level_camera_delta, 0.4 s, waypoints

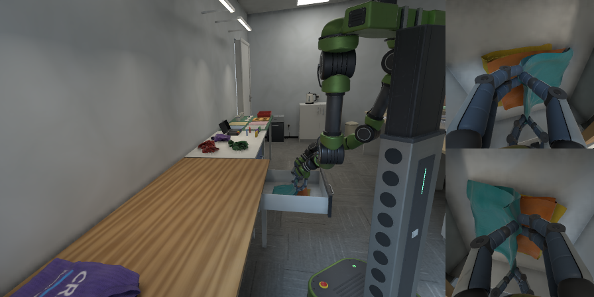R 472 689 1582, -20 98 1, 98 20 -7, 0, tips 0 -9 144, 12 5 145, -12 4 146. L 432 687 1428, -16 98 15, -88 -21 43, 0, tips 0 8 145, 12 -4 145, -12 -3 147. Base. Camera 1411, -2 27 96, 100 6 0

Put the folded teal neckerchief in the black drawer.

R534532491501500505500t500519490i500487494m500483491 L534532492501500505501t500478488i500515493m500519490 B500500500
